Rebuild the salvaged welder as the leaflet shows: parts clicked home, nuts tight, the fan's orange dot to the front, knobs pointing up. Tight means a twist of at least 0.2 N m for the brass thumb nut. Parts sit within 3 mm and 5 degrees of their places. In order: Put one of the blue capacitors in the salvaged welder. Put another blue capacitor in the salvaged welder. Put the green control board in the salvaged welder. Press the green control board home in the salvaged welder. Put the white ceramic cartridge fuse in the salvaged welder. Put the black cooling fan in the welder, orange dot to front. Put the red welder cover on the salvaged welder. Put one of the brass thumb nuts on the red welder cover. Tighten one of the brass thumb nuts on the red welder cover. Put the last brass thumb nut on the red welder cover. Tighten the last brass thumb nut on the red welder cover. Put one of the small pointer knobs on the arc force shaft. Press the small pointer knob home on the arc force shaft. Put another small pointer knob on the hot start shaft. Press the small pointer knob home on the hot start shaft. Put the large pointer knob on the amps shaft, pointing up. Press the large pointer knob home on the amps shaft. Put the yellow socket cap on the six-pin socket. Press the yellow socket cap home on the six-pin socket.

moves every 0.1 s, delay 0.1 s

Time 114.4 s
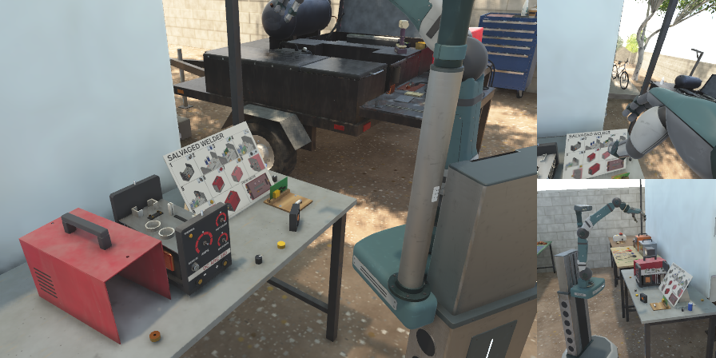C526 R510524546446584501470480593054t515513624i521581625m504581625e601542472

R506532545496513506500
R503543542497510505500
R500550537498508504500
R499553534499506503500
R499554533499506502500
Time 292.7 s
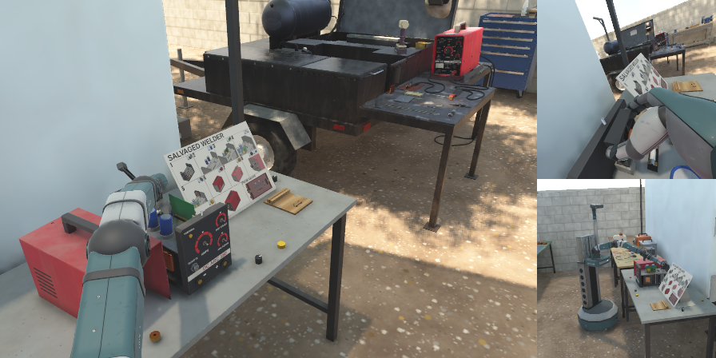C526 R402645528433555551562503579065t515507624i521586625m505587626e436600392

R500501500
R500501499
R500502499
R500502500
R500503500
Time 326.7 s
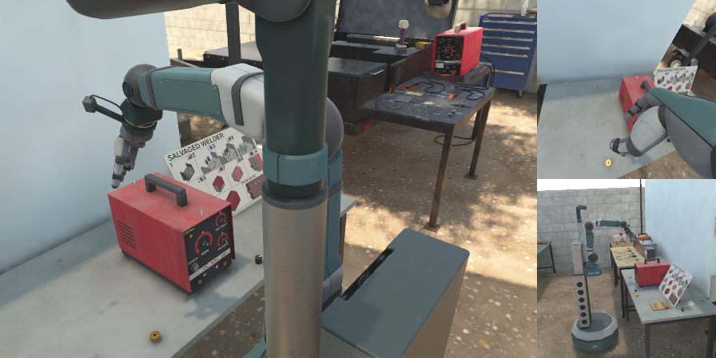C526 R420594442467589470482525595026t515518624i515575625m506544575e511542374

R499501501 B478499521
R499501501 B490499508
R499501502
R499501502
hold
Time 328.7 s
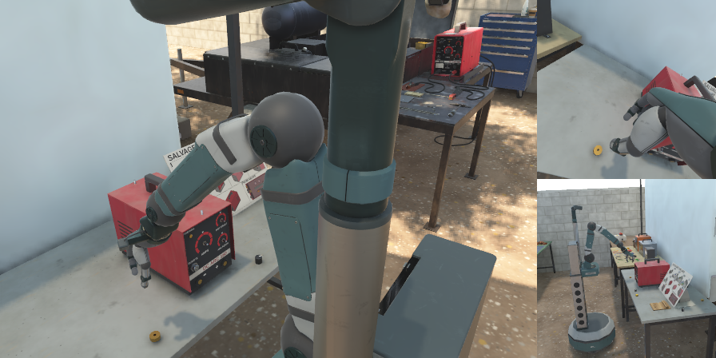C526 R425653434492599486437506577026t515518624i515575625m506544575e505543377

R502552500508488496500
R502547500507489497500
R502538500506491498500
R501529500505493498500
R501516500503496499500
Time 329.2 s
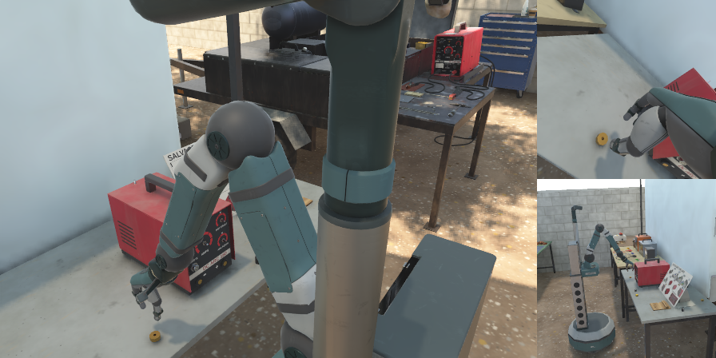C526 R426677434500600498423501563026t515518624i515575625m506544575e490550390

hold
hold
hold
R500509500
R500518499
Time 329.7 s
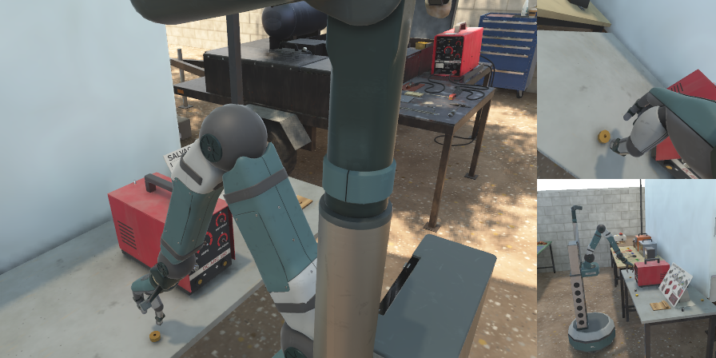C526 R426680434500600500421500562026t515518624i515575625m506544575e487551392

R500522499
R500521499
R500520499
R500518500
R500515500
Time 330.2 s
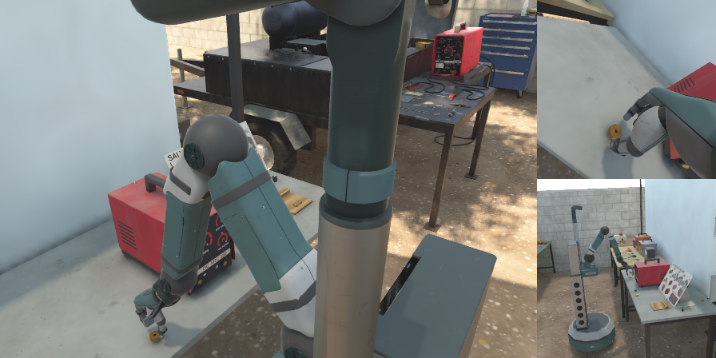C526 R426691434500600500421500561026t515518624i515575625m506544575e479557397

R501512500
R500509500
R500506500
hold
hold
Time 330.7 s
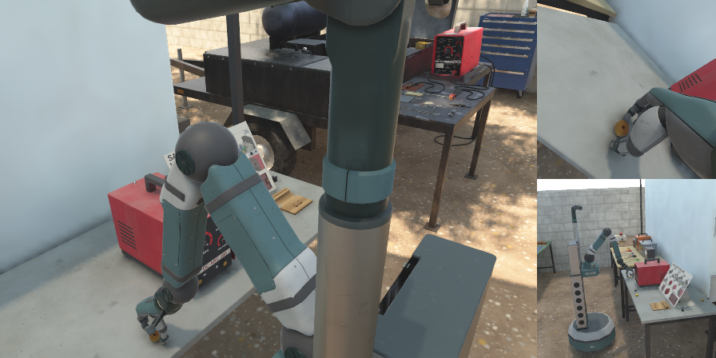C526 R426696434500600500421500562026t515518624i515575625m506544575e475561401

Rt500505500i500496500
hold
Rt500505500i500496500
Rt500504500i500496500
Rt500504500i500496500
Rt500504500i500496500
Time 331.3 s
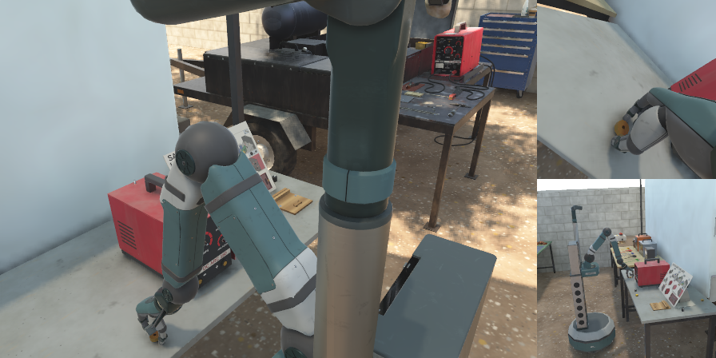C526 R427696434500600500421500562020t515523624i515572625m506544575e475561401

Rt500504500i500496500
Rt500504500i500496500
Rt500505500i500495500
Rt500505500i500495500
Rt500502499i500498499
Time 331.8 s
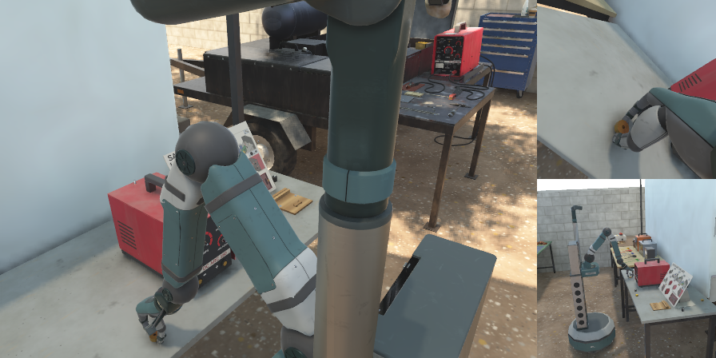C526 R427696434500600500421500562013t515528625i515567625m506544575e475561401

Rt501507498i501492498m500500498
Rt501513496i502486496m500500497
Rt501515495i502485495
R500499500t501516495i502485495m500500497
R500495500m500500497
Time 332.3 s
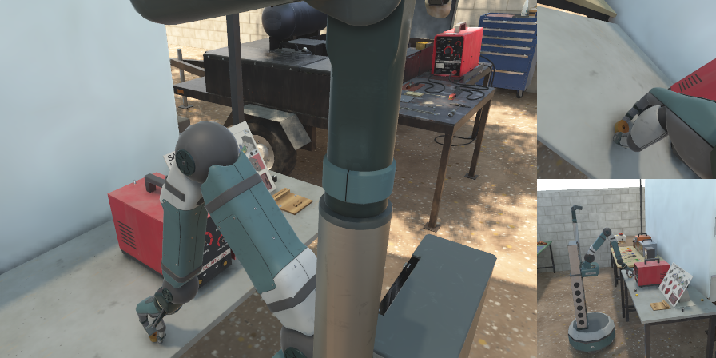C526 R427696434500600500421500562010t515530624i515564625m506544572e475561401

R500489500i502486496m500500497
R500483500t502516496m500500497
R500478500
R500476500m500500497
R500478500
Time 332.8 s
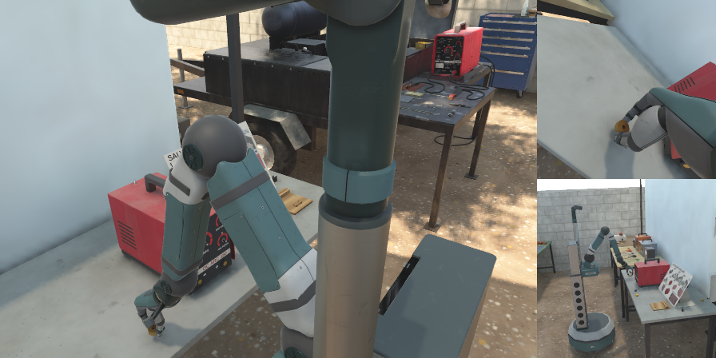C526 R427690434500600500421500562009t515530624i515564625m506544568e480556397

R500487500m500500497
hold
Rm500500497
R500500500
R500497501
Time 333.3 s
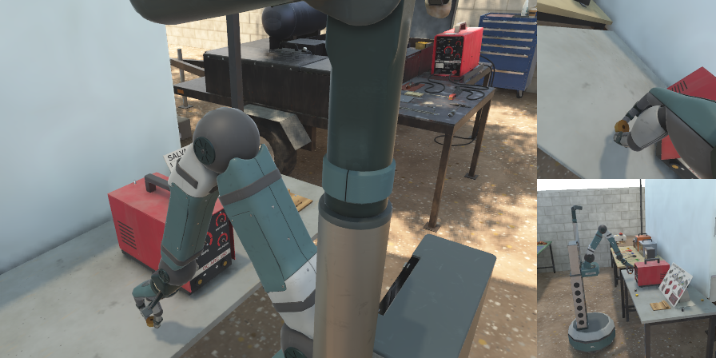C526 R427684434500600500421500562009t515531624i515564625m506544564e484553394

R502485505500501500500
R503471511500503500500
R504462514500504500500
R504460515500504500500
R504465513500503500500
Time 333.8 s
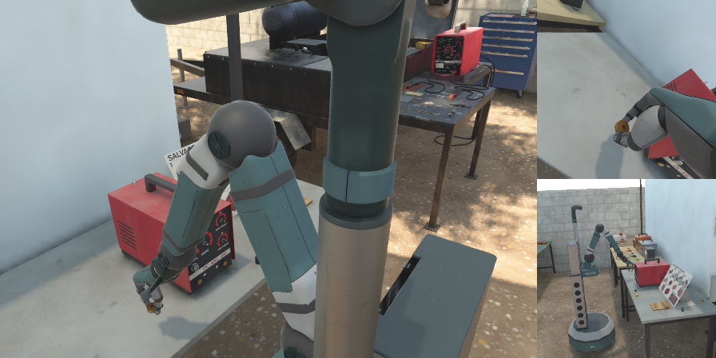C526 R428673437500600500423500564009t515531624i515564625m506544563e491549389

R503473510500502500500
R502484507
hold
hold
R500500500500500500500
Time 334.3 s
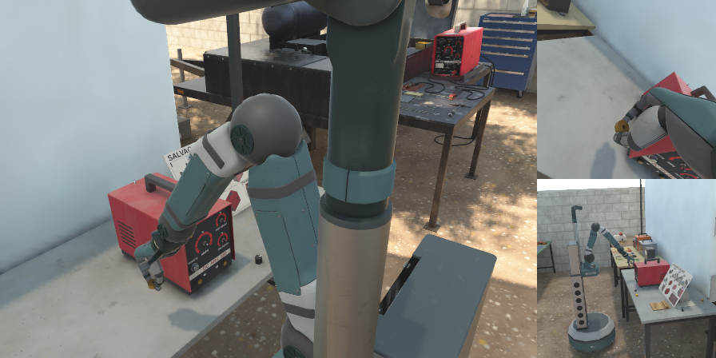C526 R429662442500600500426500567009t515531624i515565625m506544563e499546384

B501500500
R500500500 B509500504
B523500510
B538501518
B550501524
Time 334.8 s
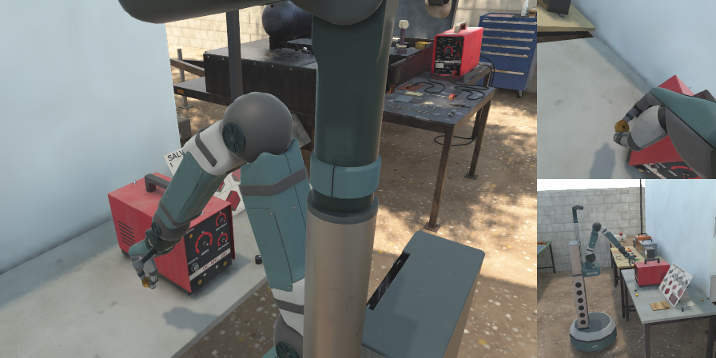C526 R425661443500600500425500566009t515531624i515565625m506544563e495546387

B556501526
B556501525
B550501523
B540501519
B525501512
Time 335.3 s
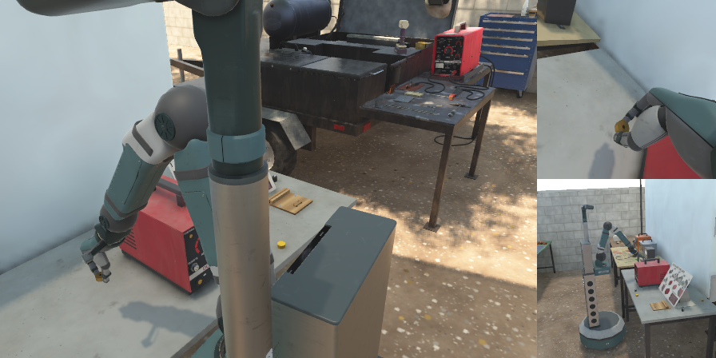C526 R392662450500600500419500559009t515531624i515565625m506544563e470546399

Rt503515495m500501500
hold
hold
hold
hold
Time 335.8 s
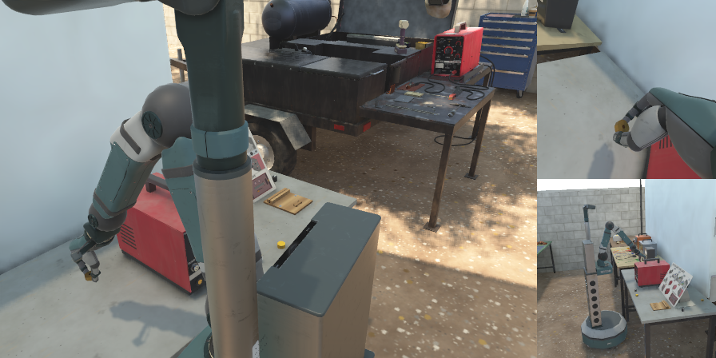C526 R388662450500600500418500557009t516531624i515565625m506545563e464546401

hold
R500491515500503500500 B500500500
R500482532500506500500
R500475545500508500500
R500471551500509500500
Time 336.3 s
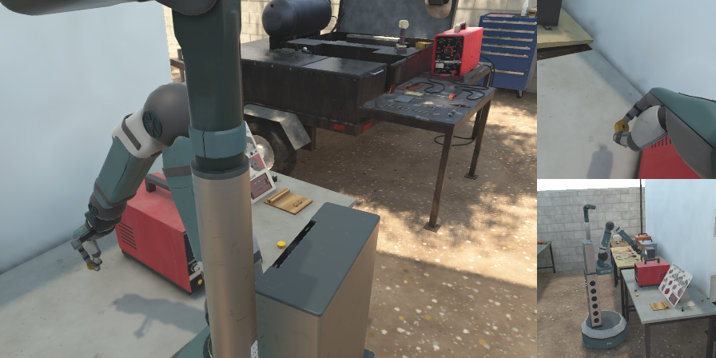C526 R388658456500600500421500561009t516531624i515565625m506545563e465546402

R500470554500509500500
R501470555500509500500
R502469555501508500500
R502469555501507500500
R502470555501507500500
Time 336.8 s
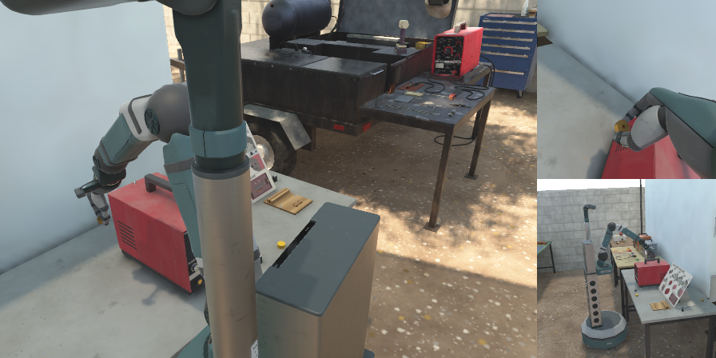C526 R387641486500600500432500574009t516531624i515565625m506545563e463548409

R502472556501507500500
R505475557501507500500
R508480556501507500500
R510487552501507501500
R512494546501507501500
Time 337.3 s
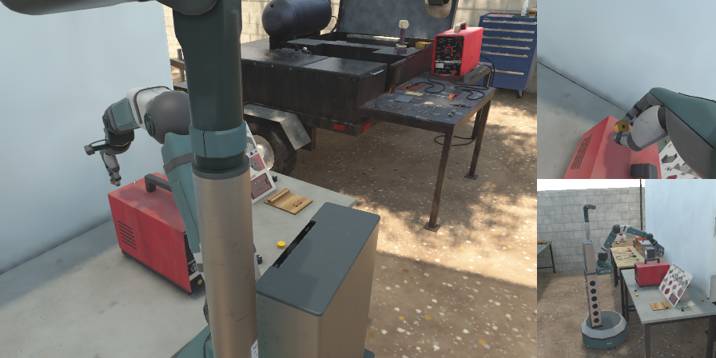C526 R389628515500600500442500582009t516531624i515565625m506545563e459554422

R512500540500505500500
R512505534500504500500
R509511524501503500500
R505513513t501514496i503484495
R502509505
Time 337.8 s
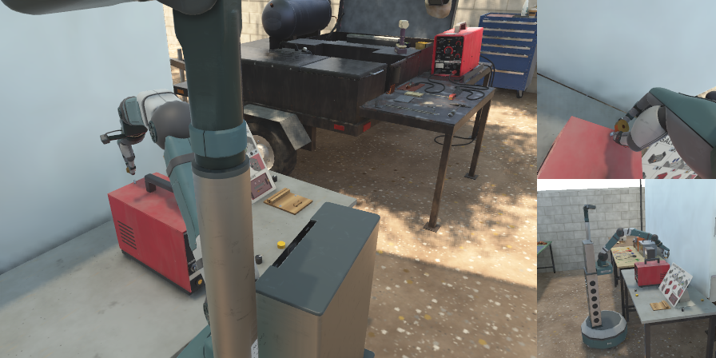C526 R394629532500600500449500586009t516531624i515565625m506545563e456562434

hold
R501501500
hold
hold
R500502500
R501504499500501500500
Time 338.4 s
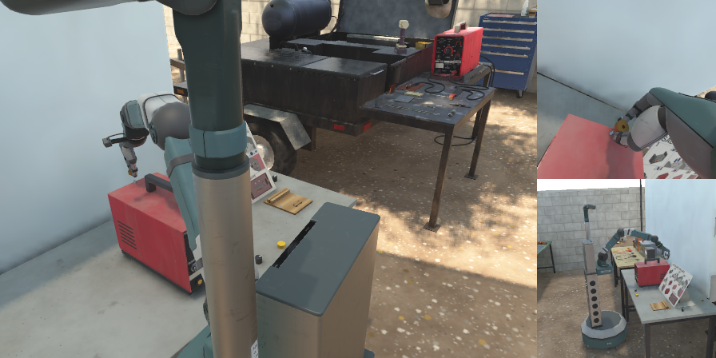C526 R394632534500600500449500586009t515531624i516564625m506545563e456563435

R501505499
R500505500
R500506500500500500500
R500506500
R501506500
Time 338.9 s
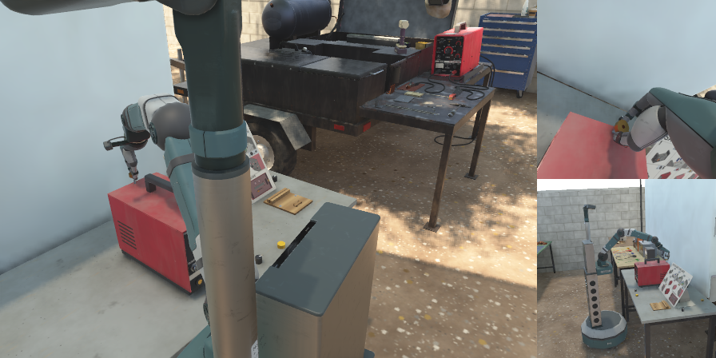C526 R394635533500600500450500586009t515531624i516564625m506545563e456563436

R500505500
R500505500
R500505500
R500505500
R500504500
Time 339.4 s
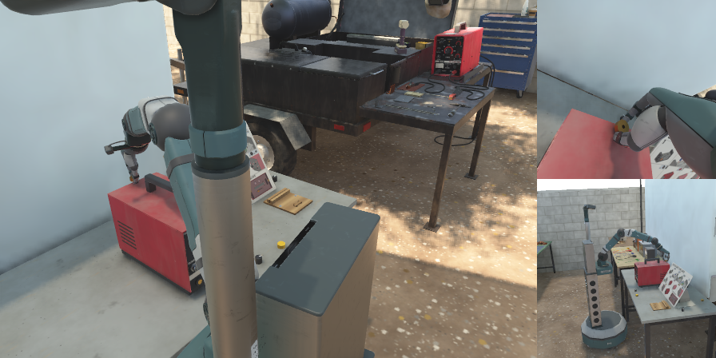C526 R395638533500600500450500586009t515531624i516564625m506545563e456564436

R500504499
R500505499
R501506499
R500500500500500500500
hold
